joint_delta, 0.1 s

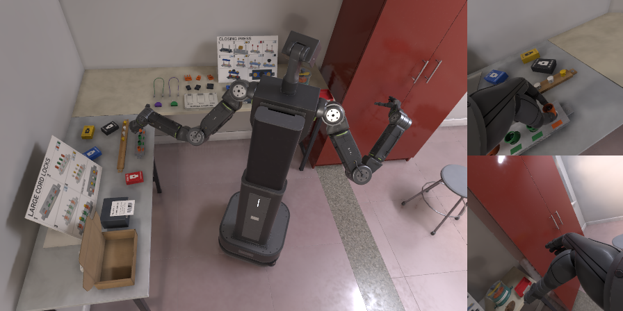R joints -29 34 72 128 91 -64 55, 345 -460 366, 66 68 -32, 72 -70 1, 81, tips 13 -10 103, 18 89 104, 3 90 105, -11 90 102, -24 88 86. L joints -33 26 88 75 35 -62 39, -7 761 57, 40 3 -92, 38 -91 13, 3, tips 13 -27 105, 13 -50 105, 5 -36 57, -8 -34 51, -18 -34 46. Torso joints 794. Base. Camera -1031 -50 1309, 63 15 -77, 30 -95 6

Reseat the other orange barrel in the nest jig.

L483575524384581415472497t500496499i500504499m500500500r500501501l500500500
